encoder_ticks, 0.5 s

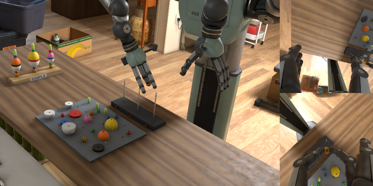R joints 95 46 -103 115 -59 21 125, 420 -86 205, -24 44 -86, 80 59 8, 14, tips 0 -17 145, 23 91 139, 0 15 146, -23 91 139. L joints 132 31 -125 104 -71 31 -113, 527 189 346, 0 0 -100, 0 -100 0, 126, tips 0 76 145, 23 -74 147, 0 -74 147, -23 -74 147. Torso joints 799. Base. Camera 1559 603 844, -75 -47 -46, -57 82 8
3128,2568,879,3358,1371,2293,3475,14,0,-17,145,23,91,139,0,15,146,-23,91,139,3547,2396,631,3228,1239,2406,768,126,0,76,145,23,-74,147,0,-74,147,-23,-74,147,799,0,0,2048

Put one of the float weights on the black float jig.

3116,2554,886,3360,1377,2280,3489,0,0,-12,143,23,91,139,0,8,144,-23,91,139,3544,2397,630,3230,1241,2402,770,126,0,76,145,23,-74,147,0,-74,147,-23,-74,147,801,0,0,2048
